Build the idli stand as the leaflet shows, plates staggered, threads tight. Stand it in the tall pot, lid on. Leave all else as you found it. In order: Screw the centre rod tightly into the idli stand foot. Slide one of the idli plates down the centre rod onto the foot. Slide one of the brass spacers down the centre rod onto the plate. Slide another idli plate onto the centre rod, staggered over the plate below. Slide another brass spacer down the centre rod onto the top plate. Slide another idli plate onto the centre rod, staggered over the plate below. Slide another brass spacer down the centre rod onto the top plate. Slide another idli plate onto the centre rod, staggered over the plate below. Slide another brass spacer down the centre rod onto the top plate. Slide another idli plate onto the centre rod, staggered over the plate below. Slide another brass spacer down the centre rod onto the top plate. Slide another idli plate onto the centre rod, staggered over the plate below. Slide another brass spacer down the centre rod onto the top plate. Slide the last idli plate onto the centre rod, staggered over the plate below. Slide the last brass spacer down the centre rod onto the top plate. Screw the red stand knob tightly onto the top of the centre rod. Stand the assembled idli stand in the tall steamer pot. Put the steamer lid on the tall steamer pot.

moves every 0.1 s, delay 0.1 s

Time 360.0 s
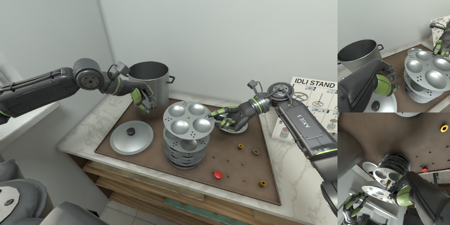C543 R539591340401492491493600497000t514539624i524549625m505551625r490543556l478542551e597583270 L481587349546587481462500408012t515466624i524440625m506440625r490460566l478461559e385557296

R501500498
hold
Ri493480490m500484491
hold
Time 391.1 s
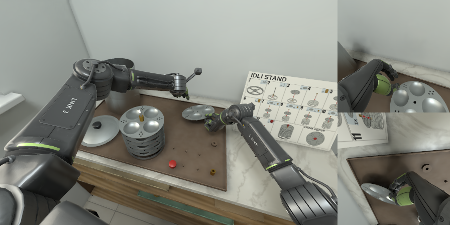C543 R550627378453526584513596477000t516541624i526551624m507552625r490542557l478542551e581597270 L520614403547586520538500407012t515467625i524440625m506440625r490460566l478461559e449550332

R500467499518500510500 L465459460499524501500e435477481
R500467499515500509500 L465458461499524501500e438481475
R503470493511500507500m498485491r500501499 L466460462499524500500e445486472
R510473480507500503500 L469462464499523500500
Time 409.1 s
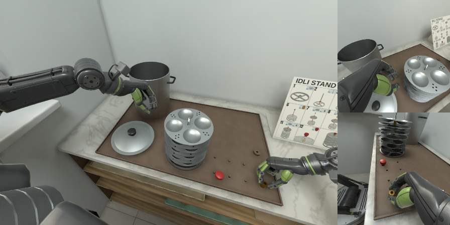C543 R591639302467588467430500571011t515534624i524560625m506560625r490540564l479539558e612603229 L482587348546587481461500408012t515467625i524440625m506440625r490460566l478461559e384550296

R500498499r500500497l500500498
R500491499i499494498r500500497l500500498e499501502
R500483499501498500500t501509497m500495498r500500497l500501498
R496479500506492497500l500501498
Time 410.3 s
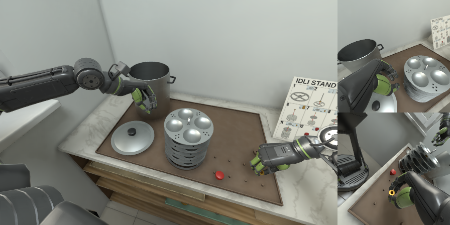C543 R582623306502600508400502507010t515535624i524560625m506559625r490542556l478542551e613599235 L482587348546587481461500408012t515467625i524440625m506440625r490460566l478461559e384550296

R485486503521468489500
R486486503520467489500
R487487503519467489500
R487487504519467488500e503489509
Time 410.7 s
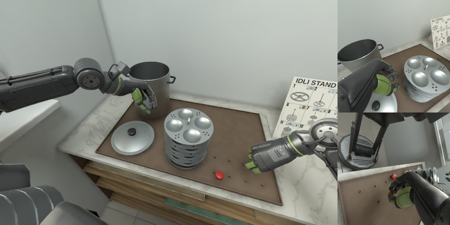C543 R575617310507591542410524463010t516535624i524560625m506559626r490543556l478542551e614597238 L482587348546587481461500408012t515467625i524440625m506440625r490460566l478461559e384550296

R487487504518466487500e505485509
R489486505517466487500
R488486505517466488500
R488487505516466487500
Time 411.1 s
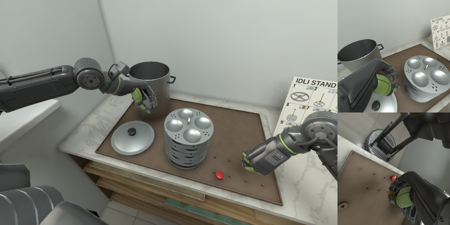C543 R569611313495575566445553435010t516535624i524560625m506559626r490543556l478542551e615592242 L482587349546587481461500408012t515467625i524440625m506440625r490460566l478461559e384550296

R488487506516466486500
R489486507515466486500
R489486507515466485500
R488485508515465485500
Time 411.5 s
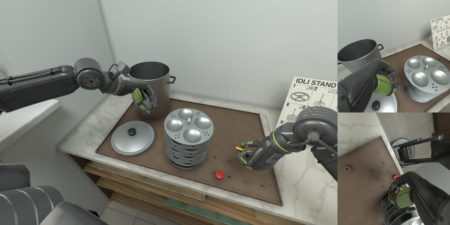C543 R563605317472561574495576435010t516535624i524560625m506559626r490543556l478542551e615588246 L482587349546587481461500408012t515467625i524440625m506440625r490460566l478461559e385550296

R488485508514465485500
R488485508513466484500
R488485508513466483500
R488484508512466482500
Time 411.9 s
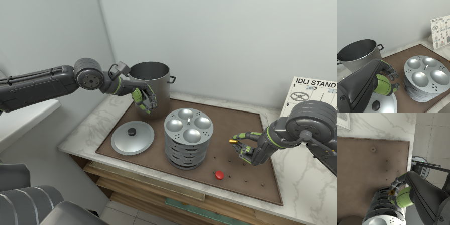C543 R556598321449556565543582463010t516535624i524560625m506559626r490543556l478542551e615582250 L482587348546587481461500408012t515467625i524440625m506440625r490460566l478461559e384550296

R487484509512466482500
R487484509511466481500t500510497m500494497
R487484509511467480500
R486483509510468479500
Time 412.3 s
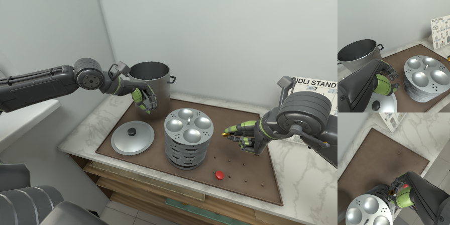C543 R550592324437563545573568508010t516535624i524560625m506559626r490543556l478542551e614575256 L482587348546587481461500408012t515467625i524440625m506440625r490460566l478461559e385550296

R485483508510468478500
R485483508510468477500
R485483508510469477500
R484484507509470478500
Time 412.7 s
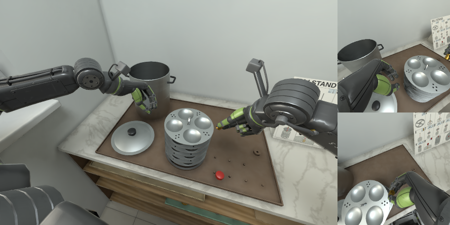C543 R544585328444579525576537554010t516535624i524560625m506559626r490543556l478542551e611566262 L482587348546587481461500408012t515467625i524440625m506440625r490460566l478461559e385550296

R483486507508472479500
R481489507507476482500
R478492506506481486500
R476497506504488492500
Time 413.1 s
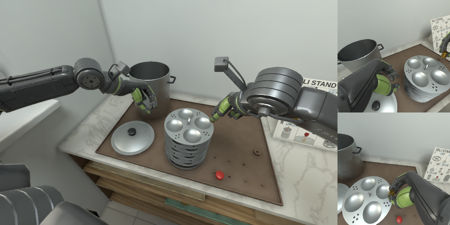C543 R536580331463592516553507584010t516535624i524560625m506559626r490543556l478542551e606557268 L482587348546587481461500408012t515467625i524440625m506440625r490460566l478461559e385550296

R476500506502495497500
R481501504501499499500
R487501502
R494500500
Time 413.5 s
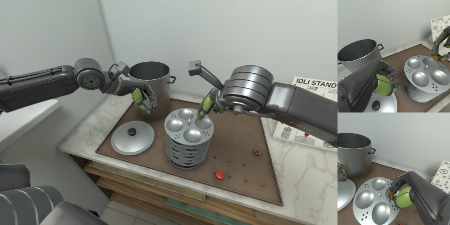C543 R527580334469594515543500590010t516535624i524560625m506559625r490543556l478542551e599555274 L482587348546587481461500408012t515467625i524440625m506440625r490460566l478461559e385550296

hold
hold
hold
hold
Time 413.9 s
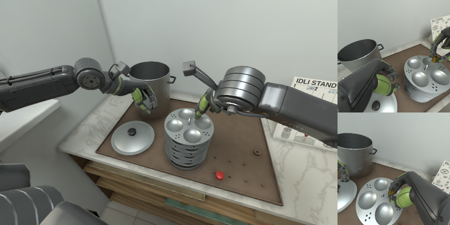C543 R525580335469594515544500590010t516535624i524560625m506559625r490543556l478542551e598555275 L482587348546587481461500408012t515467625i524440625m506440625r490460566l478461559e385550296

R493501502501500499500
R486504505
R487505504501500498500
R492505502
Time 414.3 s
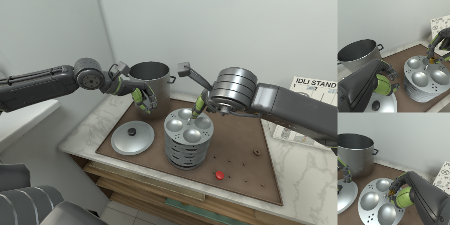C543 R522581336470594516544499590010t516535624i524560625m506559625r490543556l478542551e595555277 L482587348546587481461500408012t515467625i524440625m506440625r490460566l478461559e385550296

R497504500501500500500
R500505499
R501503498
hold
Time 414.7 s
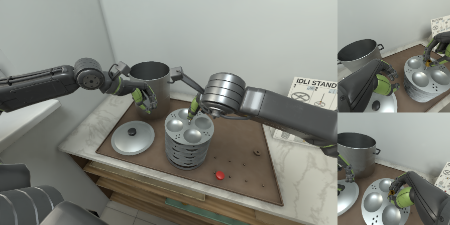C543 R520584337471594517544498590010t516535624i524560625m506559625r490543556l478542551e593556278 L483587348546587481461500408012t515467625i524440625m506440625r490460566l478461559e385550296

hold
R500503498
R501507498
R501511499e499512500
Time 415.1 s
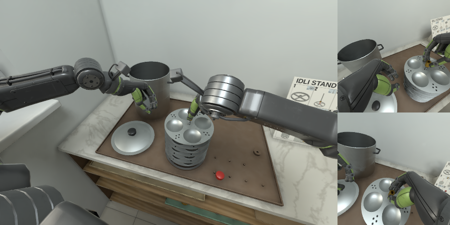C543 R519585337471594517544498590010t516535624i524560625m506559625r490543556l478542551e593556278 L482587348546587481461500408012t515467625i524440625m506440625r490460566l478461559e385550296

R501513499e499511500
R501511498e499506500
R501506498t500508498i499496499m500495497e499506500
R501502499t500503499i500499499m500498499e500502500
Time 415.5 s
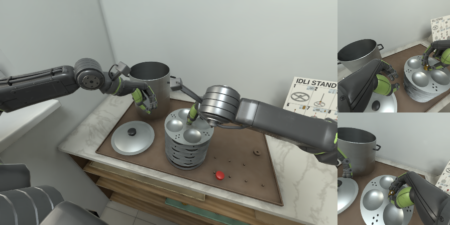C543 R519591337471594517544498590010t516535624i524560625m506559625r490543556l478542551e593560278 L482587348546587481461500408012t515467625i524440625m506440625r490460566l478461559e385550296

Rt500499500i500501500m500501500e498500501
Rt500497500i500503500m500503500
Rt500496500i500505500m500506500
Rt500494500i500506500m500507500r500498503l501498502
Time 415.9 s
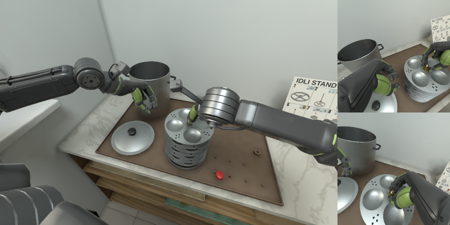C543 R520591337471594517544498590013t516533624i524562625m506560625r490543556l478542551e593561278 L482587348546587481461500408012t515467625i524440625m506440625r490460566l478461559e385550296

Ri500504500r500499503l500499503
Rm500502500r500498506l500498505
Ri499500500r500499503
Rl500500502
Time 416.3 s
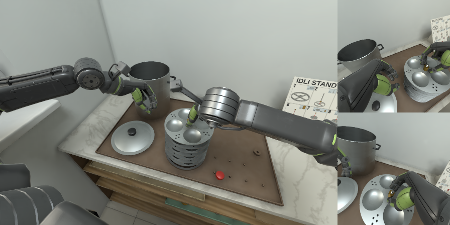C543 R520592337471594517544498590025t515527624i524567625m506567625r490542560l478540554e593561278 L482587348546587481461500408012t515467625i524440625m506440625r490460566l478461559e385550296

Rr500500502l501500502
hold
Rr500500502
R501498498r500500502l500500502
R507493495r500500502
R514488491500499500500t500494500i500506500m500506500
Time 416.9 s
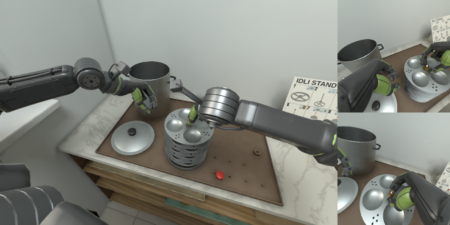C543 R520591337471594517544498590025t515527624i523567625m506567625r490541564l479539558e593561278 L482587348546587481461500408012t515467625i524440625m506440625r490460566l478461559e385550296

R520486486499498499500t500491500i500509500m500509500r500499501
R525486481498497498500i500508500r500499501
R530489471495494495500
R534492463493491493500
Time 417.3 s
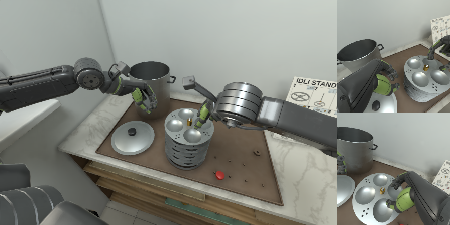C543 R528586332472595515541498591041t515519624i523575625m507575625r490540566l478539559e601558273 L482587348546587481461500408012t515467625i524440625m506440625r490460566l478461559e385550296

R535498461493490493500t500499500
R532508463492490493500
R525526471492490493500
R517543480492490492500
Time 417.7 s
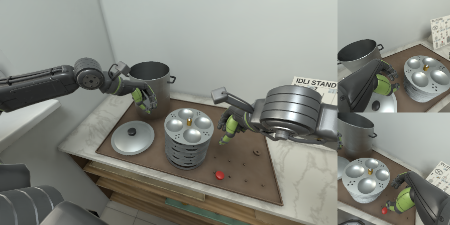C543 R543586316481598501528504596043t515518624i523576625m507576625r490540566l478539559e614555261 L482587348546587481461500408012t515467625i524440625m506440625r490460566l478461559e385550296

R509552489492490492500
R503554495493491494500
R501549497494492495500
R501542497496494496500
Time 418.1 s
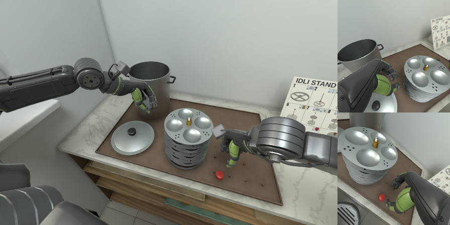C543 R548608310493599488515513598044t515518624i523576625m507576625r490540566l478539559e616564257 L482587349546587481461500408012t515467625i524440625m506440625r490460566l478461559e385550296

R501535497498497497500
R501528498499499499500
R500519499
R500512499
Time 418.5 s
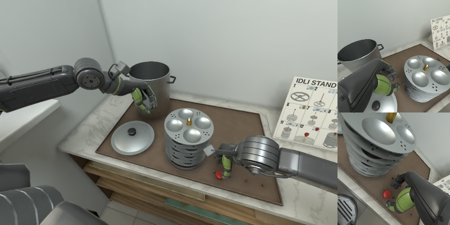C543 R548625309498598482509518598044t515518624i523576625m507576625r490540566l478539559e615571256 L482587348546587481461500408012t515467625i524440625m506440625r490460566l478461559e385550296

hold
R501501499
hold
hold
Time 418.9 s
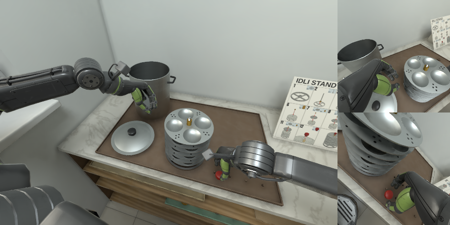C543 R548628309498598483509517598044t515518624i523576625m507576625r490540566l478539559e614573256 L482587348546587481461500408012t515467625i524440625m506440625r490460566l478461559e385550296

hold
R503505498
R505512498
R505515498
R503513498t500505500i500496500m500495500
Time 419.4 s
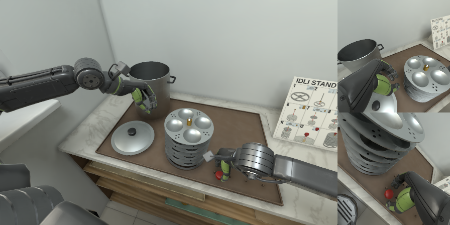C543 R549631309498598483510518598044t515518624i523576625m507576625r490540566l478539559e615575255 L482587348546587481461500408012t515467625i524440625m506440625r490460566l478461559e385550296

R501511498
R500509499t500505500i500496500m500495500
R500505499t500504500i500496500m500495500
Rt500504500i500496500m500495500
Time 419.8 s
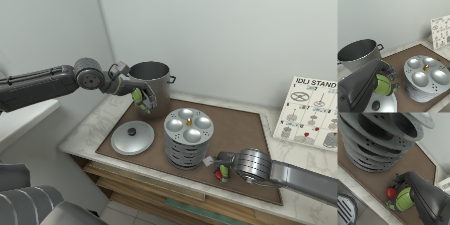C543 R550637309498598483510518598034t515522624i523572625m506571625r490540566l478539559e615577254 L482587348546587481461500408012t515467625i524440625m506440625r490460566l478461559e385550296

Rt500504500i500496500m500495500
Rt500499500i500496500m499500500
Ri500496500m500501500
Rt500508498i500498499m500496498r500500499
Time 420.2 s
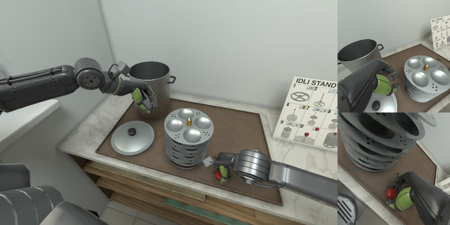C543 R550637309498598483510517598029t515524625i524568625m506567626r490540566l478539559e615578254 L482587348546587481461500408012t515467625i524440625m506440625r490460566l478461559e385550296

Rt501516497i499497499m500492498r500500497l501500497
Rt501512498i500498499m500495499
Rt501511498i499495499m500494498r500500497
Rt501512497i499494498m500493497r500500497l501500498
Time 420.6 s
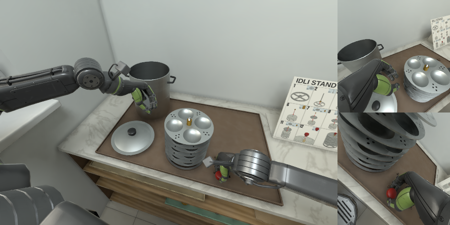C543 R550637309498598483510517598026t515526624i524568625m506567625r490540563l479540557e615578254 L482587348546587481461500408012t515467625i524440625m506440625r490460566l478461559e385550296

Rt501513496i499493498m500492497r500500497l500500498
Rt501514496r500500497l500500498
R501500499r500500497l500500498
Rl500501498
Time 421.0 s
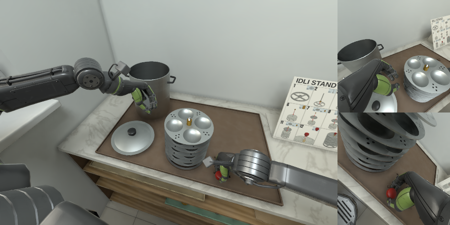C543 R550637309498598483510517598026t516526624i524568625m507566625r490540560l479540554e615578254 L482587348546587481461500408012t515467625i524440625m506440625r490460566l478461559e385550296

Rt501515496r500501498l500501498
Rl500501498
Rt501516496i499493498m499492497
Rr499501499l500501499
R500495499
R500487499r500501499
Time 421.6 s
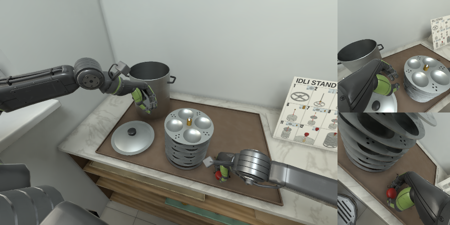C543 R550637309498598483510517598025t516526624i524568625m506566625r490541557l478541551e615578254 L482587349546587481461500408012t515467625i524440625m506440625r490460566l478461559e385550296

R500478500i499492498r500502499
R500473500
R498464503500499500500
R497451507t500513497i499494499m500493498
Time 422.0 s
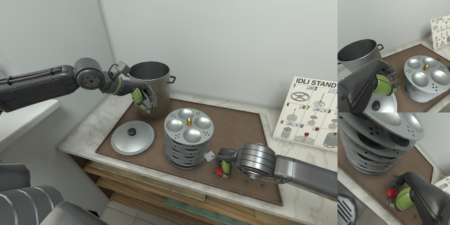C543 R550629309498599483510517598025t516527624i524568625m506566625r490543556l478542551e615573255 L482587348546587481461500408012t515467625i524440625m506440625r490460566l478461559e385550296

R496441509500499499500
R495437510500499499500
R493437514500498500500
R491439519
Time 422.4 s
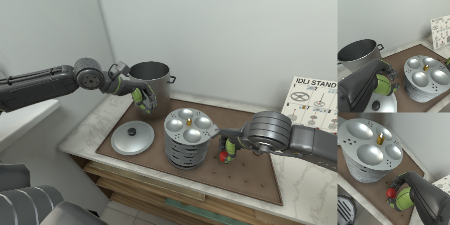C543 R548605314499599483508517598026t515526624i524568625m506566625r490543556l478542551e614560260 L482587348546587481461500408012t515467625i524440625m506440625r490460566l478461559e385550296

R488449525500499500500i499493498m500492497
R485464532500499500500
R485477533500499500500
R487485529500499500500t501515496
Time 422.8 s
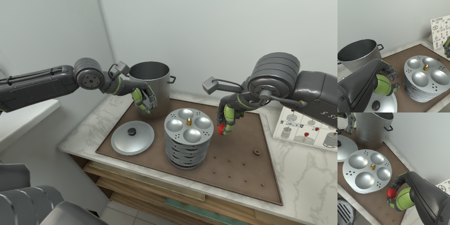C543 R542583325499598483506517598026t515526624i523568625m506566625r490543556l478542551e605548269 L482587348546587481461500408012t515467625i524440625m506440625r490460566l478461559e385550296

R488489522t501516496i499492498m500492497
R487491513501499500500t501517495m500491496
R483495506t501518495
R477501502
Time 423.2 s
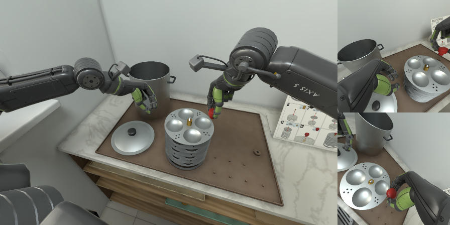C543 R536578335500598482505518598025t515526624i523567625m506566625r490543556l478542551e596544275 L482587348546587481461500408012t515467625i524440625m506440625r490460566l478461559e385550296

R477504500i499491498m500491497
R483503499
R491502499
hold
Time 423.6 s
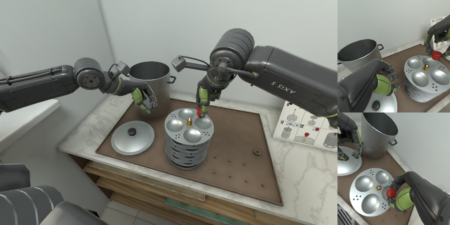C543 R527579337500598482504517598025t515527624i524567625m506566625r490543556l478542551e590544279 L482587348546587481461500408012t515467625i524440625m506440625r490460566l478461559e385550296

hold
hold
hold
hold
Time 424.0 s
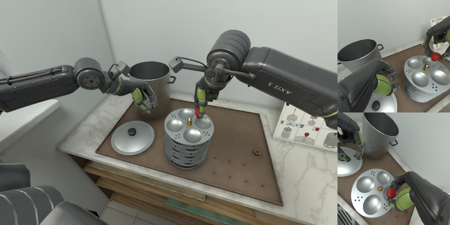C543 R526579337500598483504517598025t515527624i524567625m506566625r490543556l478542551e589544280 L482587348546587481461500408012t515467625i524440625m506440625r490460566l478461559e385550296

R491501500502500500500
R483503501504500499500
R484504501504500498500
R489503500503500499500
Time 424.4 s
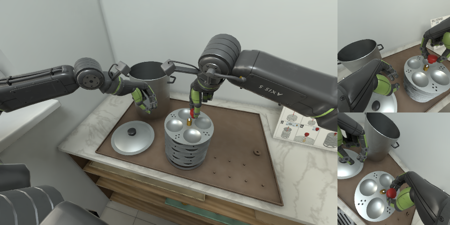C543 R521580338501599486504514599025t515527624i524567625m506566625r490543556l478542551e586544281 L482587348546587481461500408012t515467625i524440625m506440625r490460566l478461559e385550296

R495504499
R500505498
R501503498
R501500499
